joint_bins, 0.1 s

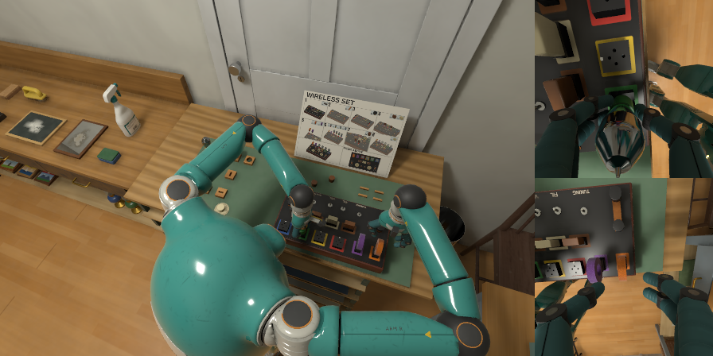R joints 87 71 -60 110 -82 96 -56, 435 -233 214, -1 0 -100, 42 -91 0, 51, tips 0 -35 145, 12 34 147, -12 34 146. L joints 96 35 -81 121 -95 83 -58, 309 4 103, 1 0 -100, -96 -28 -1, 26, tips 0 21 144, 12 -22 146, -12 -23 146. Torso joints 472. Base. Camera -37 -309 1118, 33 46 -82, 73 -68 -8

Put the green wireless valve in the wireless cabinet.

128 128 128 128 128 128 128 105 128 128 128 128 128 128 128 128 128 129 129 130 128 130 129 128 79 128 133 128 128 123 128 128 124 128 128 128 128 128
